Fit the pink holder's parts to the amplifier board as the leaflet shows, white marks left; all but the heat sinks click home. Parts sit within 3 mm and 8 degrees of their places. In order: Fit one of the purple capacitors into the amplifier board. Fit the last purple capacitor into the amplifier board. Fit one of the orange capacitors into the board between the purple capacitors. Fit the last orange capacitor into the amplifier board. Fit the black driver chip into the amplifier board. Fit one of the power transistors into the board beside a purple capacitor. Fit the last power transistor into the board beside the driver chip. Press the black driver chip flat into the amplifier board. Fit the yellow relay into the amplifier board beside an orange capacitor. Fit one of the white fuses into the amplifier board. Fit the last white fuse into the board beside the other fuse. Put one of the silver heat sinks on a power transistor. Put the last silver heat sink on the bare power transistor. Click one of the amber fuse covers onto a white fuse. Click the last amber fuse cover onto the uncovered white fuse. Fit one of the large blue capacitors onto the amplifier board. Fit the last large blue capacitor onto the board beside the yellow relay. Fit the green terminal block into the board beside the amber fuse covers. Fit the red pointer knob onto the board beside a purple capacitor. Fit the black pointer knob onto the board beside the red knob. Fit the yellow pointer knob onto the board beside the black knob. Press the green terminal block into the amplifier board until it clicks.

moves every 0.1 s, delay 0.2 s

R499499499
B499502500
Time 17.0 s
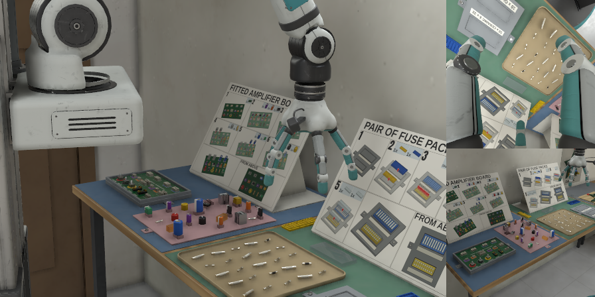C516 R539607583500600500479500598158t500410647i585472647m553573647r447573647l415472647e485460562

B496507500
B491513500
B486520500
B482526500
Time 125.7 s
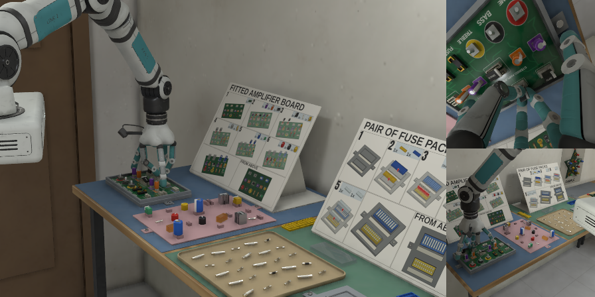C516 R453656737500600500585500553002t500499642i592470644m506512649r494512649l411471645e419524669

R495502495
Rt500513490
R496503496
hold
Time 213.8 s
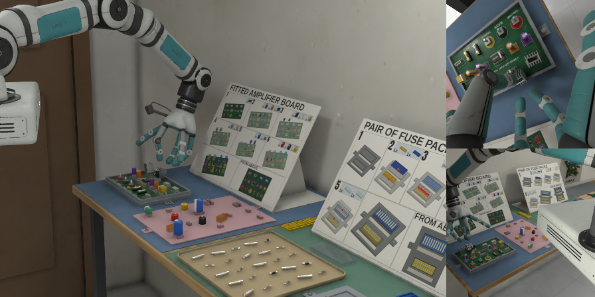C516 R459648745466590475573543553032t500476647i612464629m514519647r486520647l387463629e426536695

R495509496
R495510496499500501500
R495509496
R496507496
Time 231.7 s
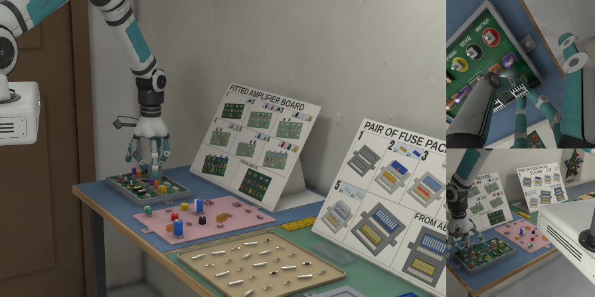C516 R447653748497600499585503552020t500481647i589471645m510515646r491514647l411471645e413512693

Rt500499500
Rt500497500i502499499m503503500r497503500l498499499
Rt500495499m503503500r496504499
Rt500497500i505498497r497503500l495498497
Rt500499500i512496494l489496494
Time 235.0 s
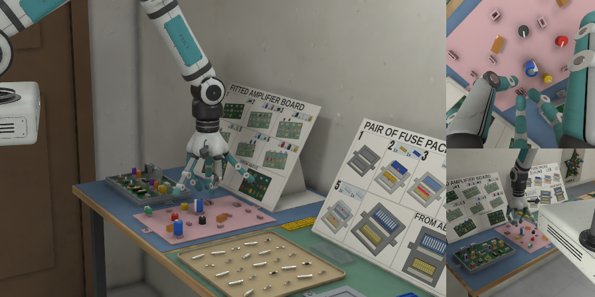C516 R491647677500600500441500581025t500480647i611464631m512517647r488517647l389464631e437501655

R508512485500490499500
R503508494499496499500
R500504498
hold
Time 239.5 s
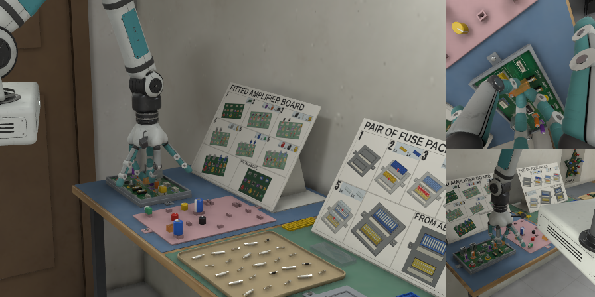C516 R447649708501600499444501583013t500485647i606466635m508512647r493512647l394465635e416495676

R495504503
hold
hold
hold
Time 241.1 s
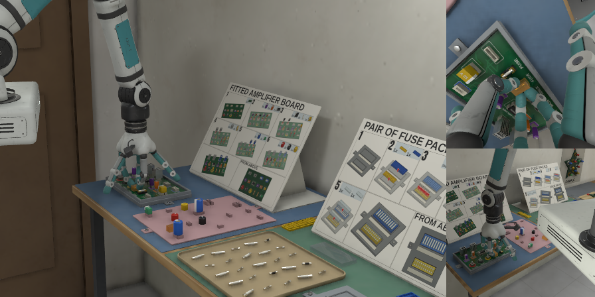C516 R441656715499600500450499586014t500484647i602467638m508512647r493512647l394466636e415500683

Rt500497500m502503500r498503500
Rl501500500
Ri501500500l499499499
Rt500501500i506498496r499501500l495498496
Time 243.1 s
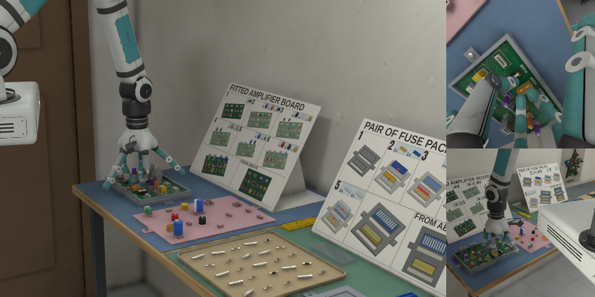C516 R442653711500600500450500586021t500482647i609465633m511515647r490515647l387463629e415497679

R499504499
R499505499
R500506498m500501500r500501500
R500506498
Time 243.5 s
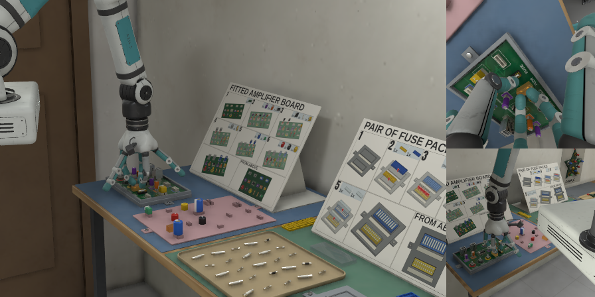C516 R442654711500600501450500586019t500482647i609465633m511514646r490514646l387463629e415498680

R500506498m500502501
R499506498r499502502
R499507498m499503502
hold
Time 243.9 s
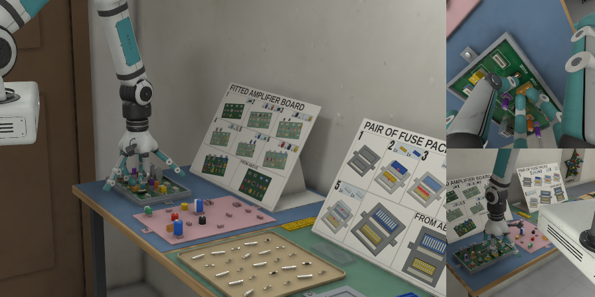C516 R442654711500600501450499586019t500482647i609465633m511513645r490513645l387463629e416498680

R500508497m499504503r499504503
Rm499505503
hold
Rm499506504r498505504
Rr498506504
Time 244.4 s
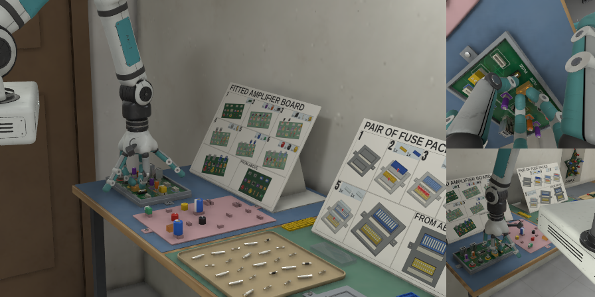C516 R442654711500600501450499586018t500482647i609465633m511512645r490512645l387463629e416498680

Rm499507504
R500499499r498507504
R500497498m499508504
R502496492499499499500t500497500m502509502r496508502
R506495482500497500500t500494500m505510501r494510501
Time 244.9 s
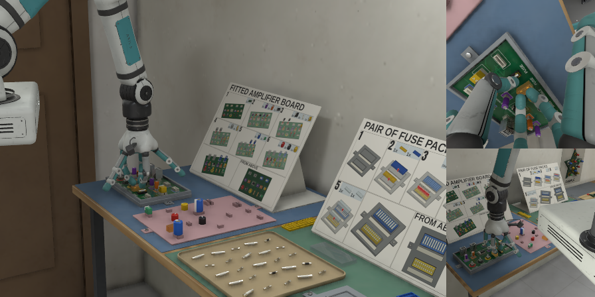C516 R443654711500600501450499586021t500482647i609465633m510516648r489516648l387463629e416498680

R513495469500495500500t500494500m505505499r495505499
R521496454499492500500m503499498r498500498
R526498443499490500500r501497498
R528499438500489499500m501497499
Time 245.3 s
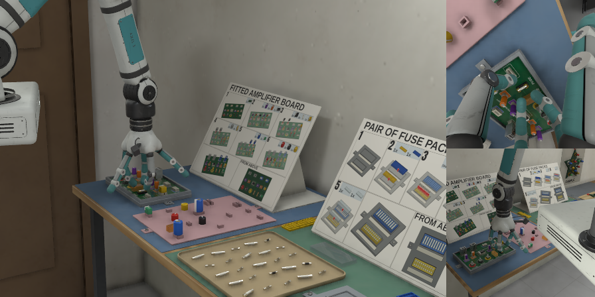C516 R447652701500600500445500583037t500476647i609465633m514524648r484523648l387463629e418496675

R528499437500489499500m500498499r501498499
R528499437499489500500
R528499438499489500500
R527500439499489499500
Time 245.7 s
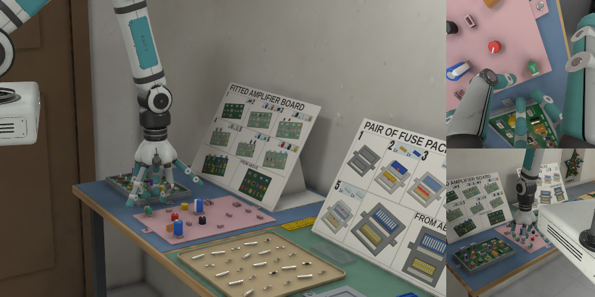C516 R459652675500600500432500573034t500475647i609465633m515520647r485521647l387463629e427494660

R523500448499491499500
R516500463499494499500
R510499478499496499500
R504499490
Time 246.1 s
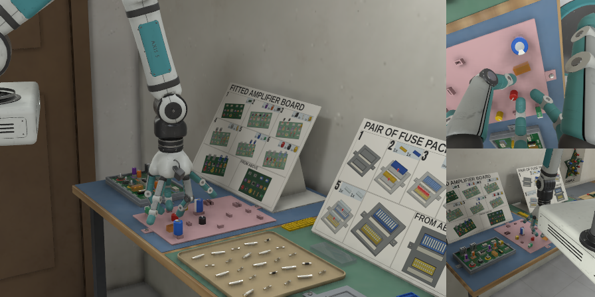C516 R469652651500600500422500563034t500475647i609465633m515520646r485520647l387463629e434494644

hold
hold
hold
R497504500
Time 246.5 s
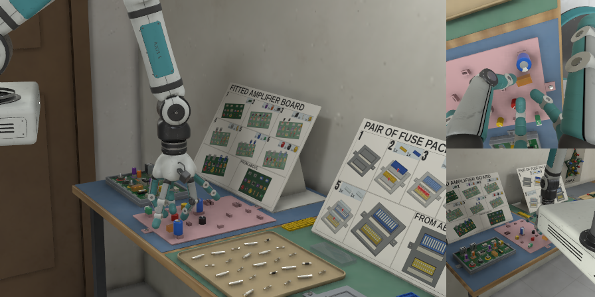C516 R471652647501600499420501561034t500475647i609465633m515520646r485520647l387463629e435494641

R495508500500501501500
R495512499
R497514499
R498512499
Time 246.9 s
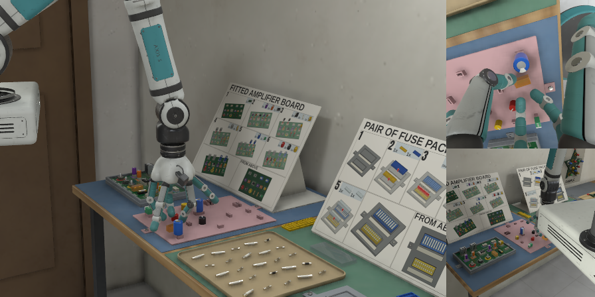C516 R469655648500600499421500561034t500475647i609465633m515520646r485520647l387463629e436496641

R499507499
R500503499
hold
hold
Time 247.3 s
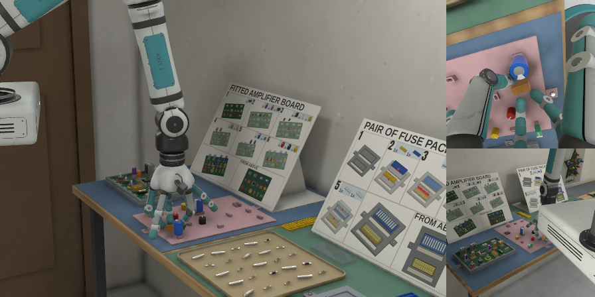C516 R469659648500600499421500561034t500475647i609465633m515520646r485520647l387463629e439499642

Rt500502500i504498496m499499500r501499500
Rt500506500m497496500r503496500
hold
Rt500506500m497496500r503496500
Rt500506500m497496500r503496500
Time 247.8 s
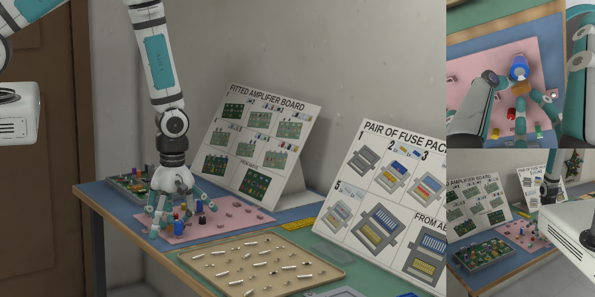C516 R469660648500600499421500561028t500479647i610464632m513518647r487518647l387463629e439500642

Rt500506500m497496500r503496500
Rt500506500m497496500r503496500
Rt500506500m497495500r503495500
Rt500503498m499498499r501498499
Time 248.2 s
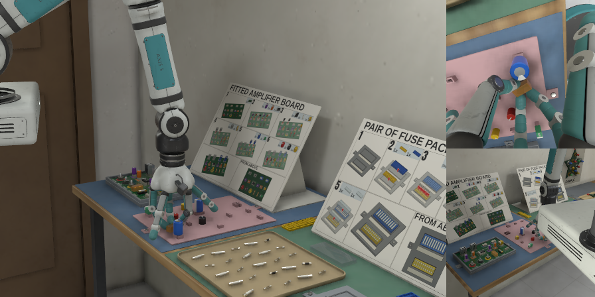C516 R469659648500600499421500561017t500486647i611464631m510514647r490514647l387463629e439500642

Rt500504496i500501500m498497497r502497497l504501504
Ri498501502l505502505
R499500499i498501502l506502505
Ri498500501r501498499
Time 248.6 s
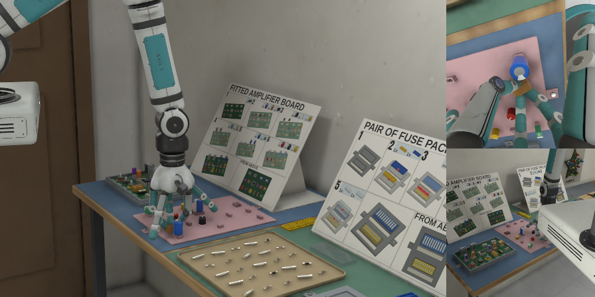C516 R469659648500600499421500561015t500487647i609465632m509513647r491513647l388464630e439500642

Rt500504499l503501502
Rl505501503
Ri496501503m499497499r501497499
hold
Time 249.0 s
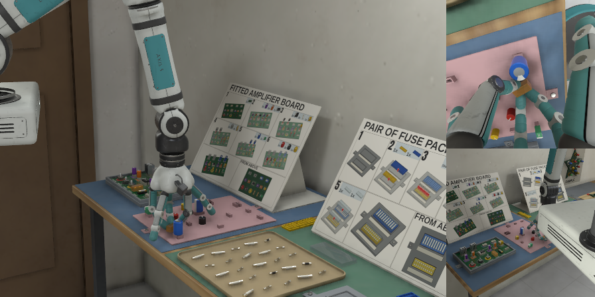C516 R469660647500600499421500561015t500487647i606465635m509513646r491513647l394466635e439500642

hold
R499496500500501500500
R499492501500503500500
R496485506501512500500
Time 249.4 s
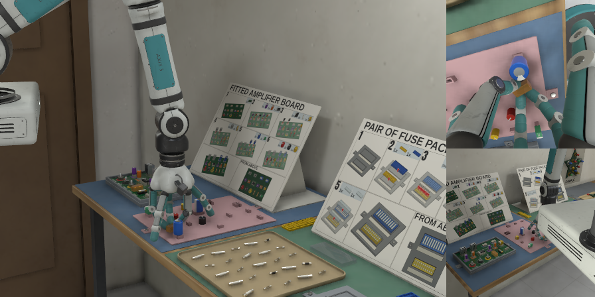C516 R469659647500600499421500561015t500487647i603466637m510513647r491513647l398467637e439500642

R493480512501522500500
R491482519500533500500
R489489523500541500500
R488495525500544500500
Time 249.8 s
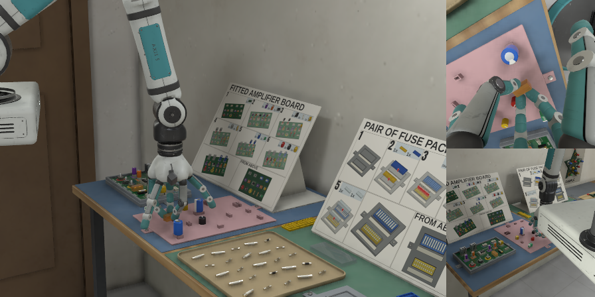C516 R467653652500600500438500579015t500487647i603466638m510513647r491513647l398467637e435495643

R488498525500545500500
R488499525501546500500
R488499525501546500500
R488499525501545500500
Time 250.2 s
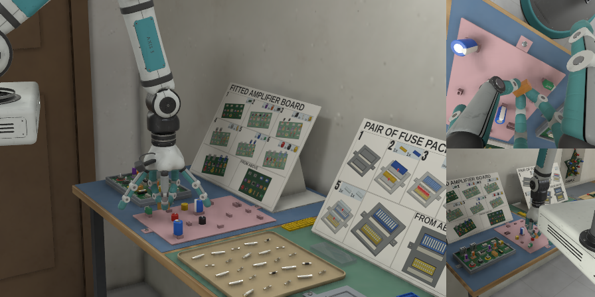C516 R463651663500600499500501600015t500487647i603466638m510513647r491513647l398466637e431493650

R488499525501545500500
R488499525500545501500
R488499525500544501500
R489499524501544500500
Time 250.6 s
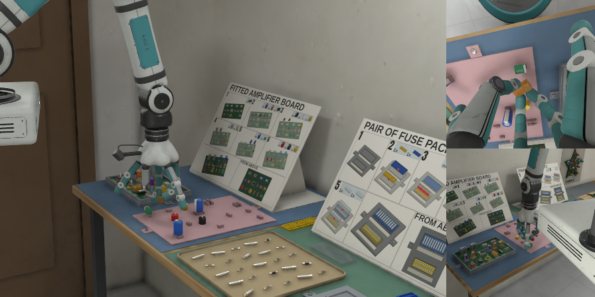C516 R458651674500600500563500578015t500487647i603466638m510513647r491513647l398466637e427492657

R489499523501544500500
R488499523500543500500
R488499524500543500500
R489499524501543500500
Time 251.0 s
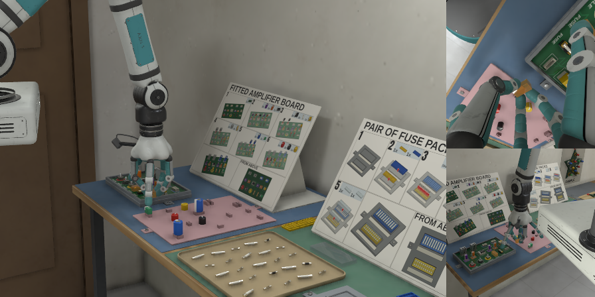C516 R453651685500600500597500523015t500487647i603466638m510513647r491513647l398466637e424493664

R489499524501543500500
R488499524500544500500
R488499525500545500500
R489501523501541500500
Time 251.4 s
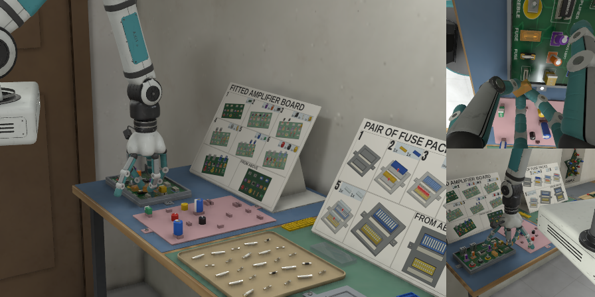C516 R449651696500600500591500460015t500487647i603466638m510513647r491513647l398466637e420494670

R491504517501533500500
R494505511500522500500
R497503505500511500500
R498501501
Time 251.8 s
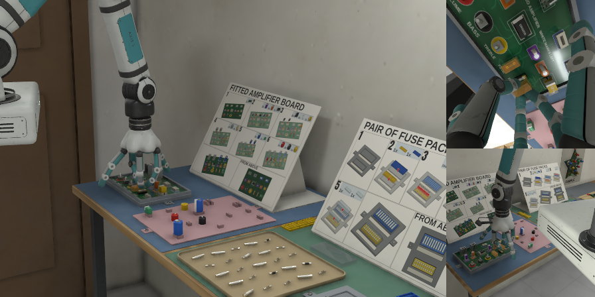C516 R445652706500600500557500418015t500487647i603466638m510513647r491513647l398466637e417496676

R499500499
hold
hold
R499502498501501500500
R499504498501502500500
